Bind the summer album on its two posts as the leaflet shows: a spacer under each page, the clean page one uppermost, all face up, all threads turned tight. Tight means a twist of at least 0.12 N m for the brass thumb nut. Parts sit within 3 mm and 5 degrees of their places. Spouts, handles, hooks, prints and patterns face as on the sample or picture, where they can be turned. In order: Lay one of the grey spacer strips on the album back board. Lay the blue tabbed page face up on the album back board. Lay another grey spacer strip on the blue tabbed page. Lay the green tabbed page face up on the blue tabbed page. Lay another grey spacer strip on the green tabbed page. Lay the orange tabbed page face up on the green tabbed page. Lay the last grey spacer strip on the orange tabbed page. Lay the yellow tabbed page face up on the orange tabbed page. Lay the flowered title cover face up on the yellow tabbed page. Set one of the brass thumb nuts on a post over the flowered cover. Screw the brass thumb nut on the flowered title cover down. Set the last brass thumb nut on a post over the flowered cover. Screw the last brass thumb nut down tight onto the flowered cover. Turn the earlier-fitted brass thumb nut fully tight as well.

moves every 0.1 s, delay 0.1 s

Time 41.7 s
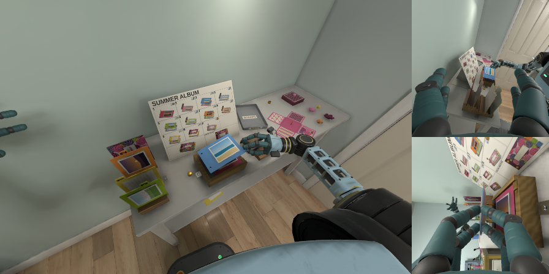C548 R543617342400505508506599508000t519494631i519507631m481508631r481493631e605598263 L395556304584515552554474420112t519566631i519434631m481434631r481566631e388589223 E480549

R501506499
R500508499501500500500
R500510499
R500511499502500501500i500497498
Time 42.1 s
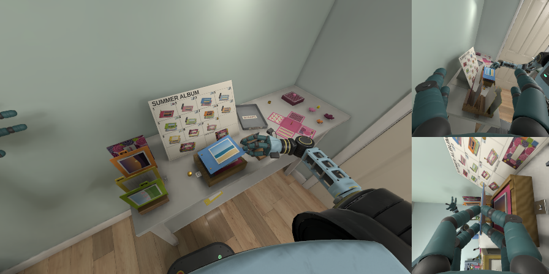C548 R543620342400505508506599509000t519494631i519507631m481508631r481493631e604599264 L395556304584515552554474420112t519566631i519434631m481434631r481566631e388589223 E480549

R500511498
R500512498
R500511499501500500500
R500508499
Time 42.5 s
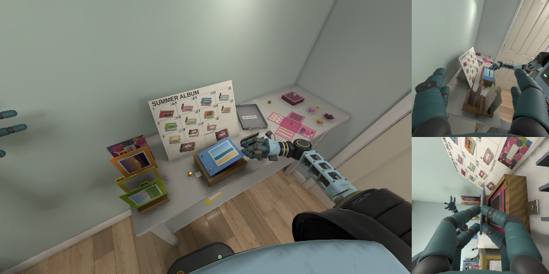C548 R543624342400504508505599510000t519494631i519508630m481508631r481493631e602601264 L395556304584515552554474420112t519566631i519434631m481434631r481566631e388589223 E480549

hold
hold
hold
R501499499
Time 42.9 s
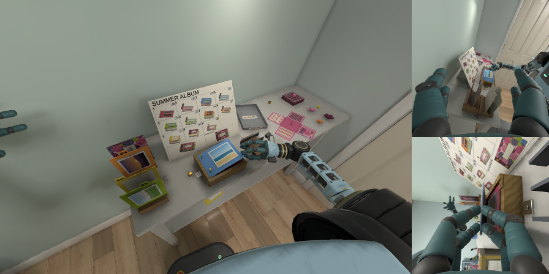C548 R543625342400504508505599511000t519494631i519508630m481508631r481493631e602601264 L395556304584515552554474420112t519566631i519434631m481434631r481566631e388589223 E480549

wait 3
R501500500i500496499
hold
hold
R501499499
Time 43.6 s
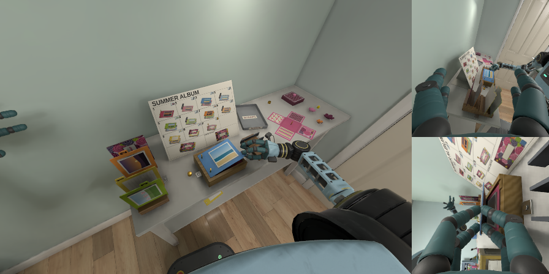C548 R543625342400504508505599511000t519494631i519507631m481508631r481493631e602601264 L395556304584515552554474420112t519566631i519434631m481434631r481566631e388589223 E480549

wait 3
Rt500500499i500498499m500497499r500503498
Rt500496500i500502500m500501500r500499499
Rt500493500i500505500m500503500r500496500
Ri500506500m500504500r500495500
hold
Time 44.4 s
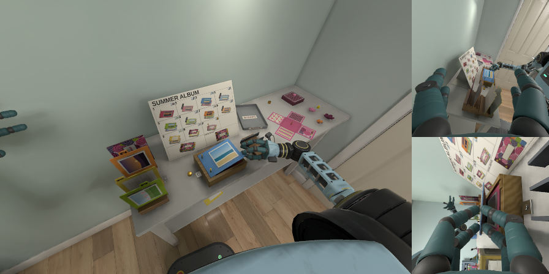C548 R543625342400504508505599511005t519489631i519510631m481510631r481491631e602601264 L395556304584515552554474420112t519566631i519434631m481434631r481566631e388589223 E480549

Ri500502500
R500499499503500496500r500499500
R500499499506500490500t500501500i500499500
R500499499509500484500
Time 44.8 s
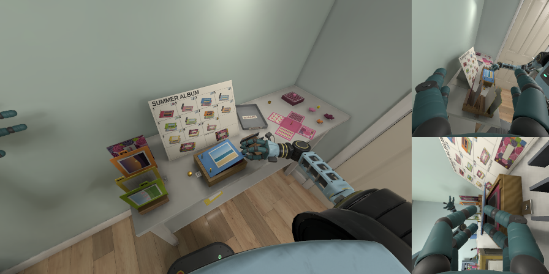C548 R543625342400505508506599511010t519487631i519513631m481512631r481488631e602601264 L395556304584515552554474420112t519566631i519434631m481434631r481566631e388589223 E480549

R501499499511500481500
R502500500511500480500e519480498
R503500501511500480500
R505500502510500481500
